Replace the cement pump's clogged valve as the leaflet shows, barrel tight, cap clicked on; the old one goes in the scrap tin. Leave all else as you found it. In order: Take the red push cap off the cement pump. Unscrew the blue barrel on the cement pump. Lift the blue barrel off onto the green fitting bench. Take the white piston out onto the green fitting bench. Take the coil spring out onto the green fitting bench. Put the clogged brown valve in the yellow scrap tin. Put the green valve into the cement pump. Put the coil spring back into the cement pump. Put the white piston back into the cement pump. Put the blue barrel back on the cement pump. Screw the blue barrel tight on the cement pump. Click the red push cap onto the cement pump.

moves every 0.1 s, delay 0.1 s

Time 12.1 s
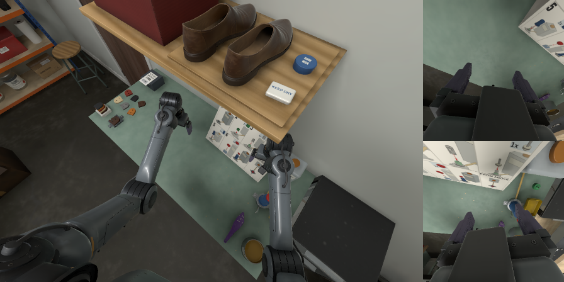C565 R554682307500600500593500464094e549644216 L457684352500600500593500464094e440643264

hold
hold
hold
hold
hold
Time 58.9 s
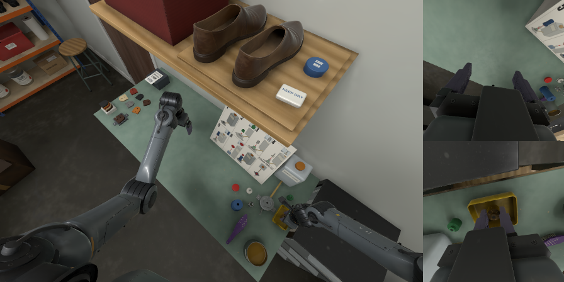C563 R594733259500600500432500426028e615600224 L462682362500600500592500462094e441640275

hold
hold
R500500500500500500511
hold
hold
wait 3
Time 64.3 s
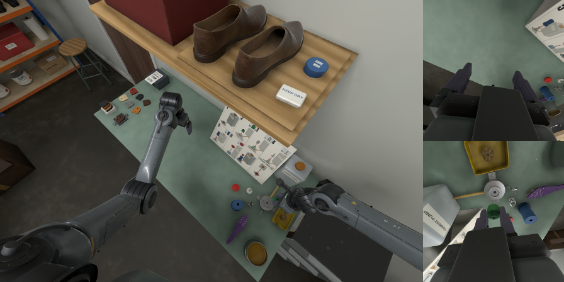C563 R577707277487598512433500426028e619588225 L462682362500600500592500462094e441640275

R497532499
R499521500
R500512500
R500507500
R500504501
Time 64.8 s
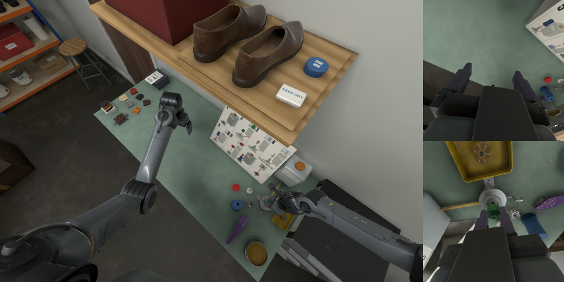C563 R575722277487598512433500426028e614598229 L462682362500600500592500462094e441640275

hold
hold
hold
R501505500
R500509500
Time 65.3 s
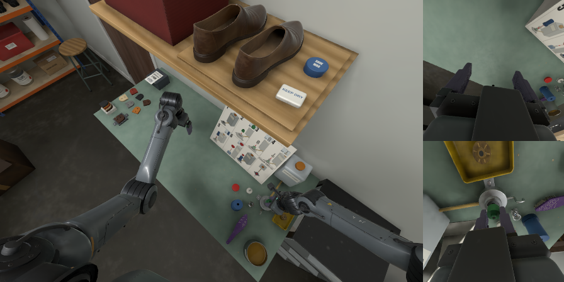C563 R575724277487598512433501426028e613598229 L462682362500600500592500462094e441640275

R499508500
R499505500
hold
R500501500
hold
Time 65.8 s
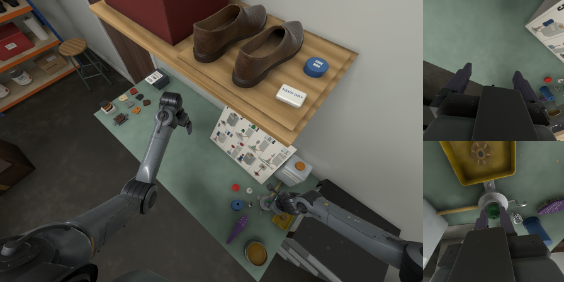C563 R575727277487598512433501426028e612600230 L462682362500600500592500462094e441640275

hold
R500501500
R500502500499500500511
hold
hold
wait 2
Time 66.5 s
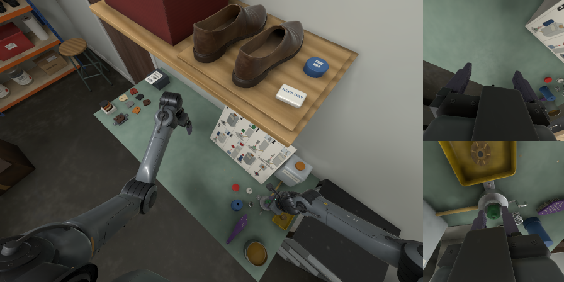C563 R575727277487599511433500426039e611601230 L462682362500600500592500462094e441640275

hold
R500499500
R500490500
R497481500499500499500
R483481499497500496500
R466486497495500494500
R456494497494500494500
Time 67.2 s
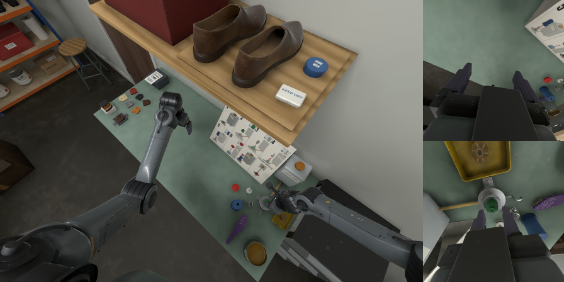C563 R572721277490599509433500426039e612598231 L462682362500600500592500462094e441640275

R458501497494500494500
R469508498496500495500
R483512499497500496500
R494512498
R499509500
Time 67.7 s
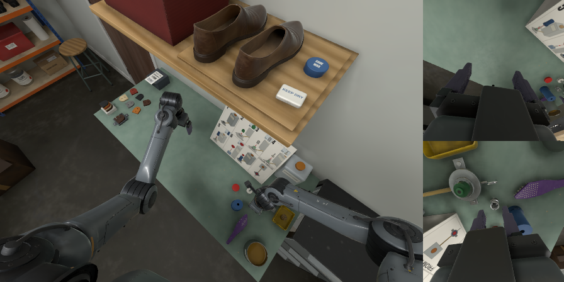C563 R554723276500600500433500426039e599603243 L462682362500600500592500462094e441640275

R501506500
R500504500
hold
hold
hold
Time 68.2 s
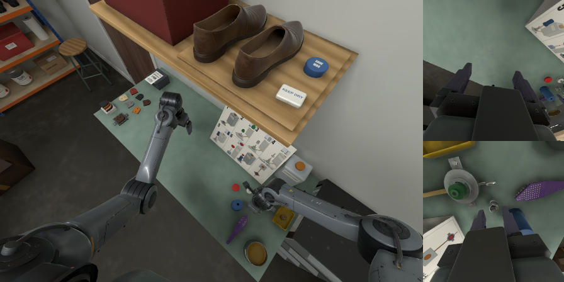C563 R553726276500600500433500426039e597605244 L462682362500600500592500462094e441640275

R500509500
R499517500
R498517500
R500514500500500500492
R500510500
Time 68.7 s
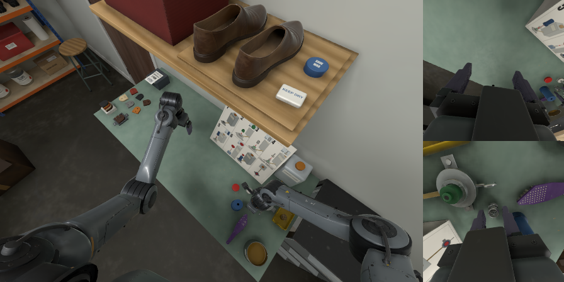C563 R553732276500600500433500426039e595608244 L462682362500600500592500462094e441640275

R500506501
hold
hold
R500500499500500500481
hold
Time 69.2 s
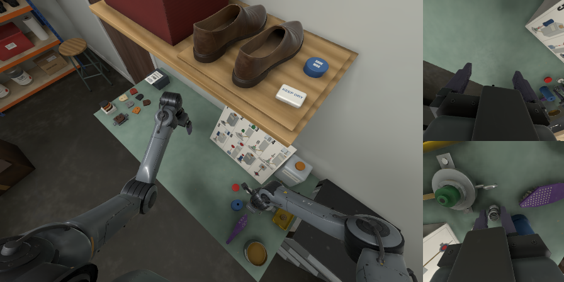C563 R553734276500600500433500426025e593610244 L462682362500600500592500462094e441640275

R500500500
hold
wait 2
R501489500
R504478500
R515470502
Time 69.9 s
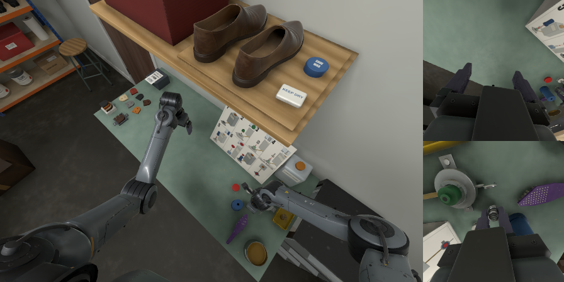C563 R553731276500600500433500426024e594609244 L462682362500600500592500462094e441640275

R525467502
R534469502e526472491
R538475502e524474489
R533484503
R524492502
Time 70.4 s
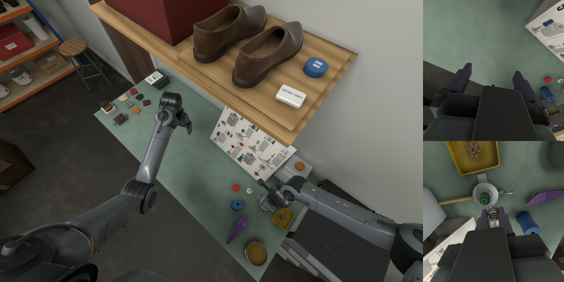C563 R570716277500600500433500426024e607596239 L462682362500600500592500462094e441640275

R513500501
R506505501
R501506500
R499504500
hold
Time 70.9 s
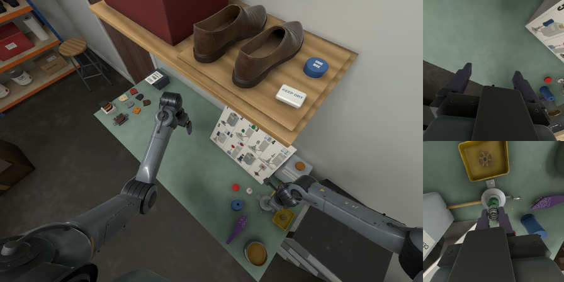C563 R575716277500600500433500426024e610594237 L462682362500600500592500462094e441640275

hold
hold
R500504500
R500509501
R500509500
R500507500
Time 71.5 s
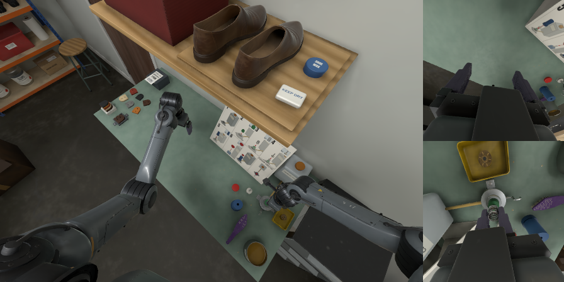C563 R575718277500600500433500426024e608596237 L462682362500600500592500462094e441640275

R499505500
R499504500
hold
hold
hold
